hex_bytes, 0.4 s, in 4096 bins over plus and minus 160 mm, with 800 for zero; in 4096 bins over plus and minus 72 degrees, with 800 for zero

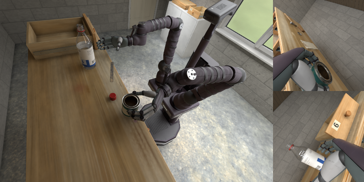R -124 441 660, -45 -7 -89, -89 10 45, 114, tips 15 -24 137, 21 109 141, 4 110 141, -13 110 136, -28 111 118. L 19 450 286, -98 18 -7, -7 0 100, 63, tips 15 -2 140, 20 -79 140, 4 -80 141, -13 -81 136, -27 -76 121. Camera 973, 8 79 61, 100 -10 0

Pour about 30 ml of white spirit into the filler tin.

80392A8967AF7B77A30008008008008008008008008008008008008008008008007F573D9607D08057FF946800800800800800800800800800800800800800800800
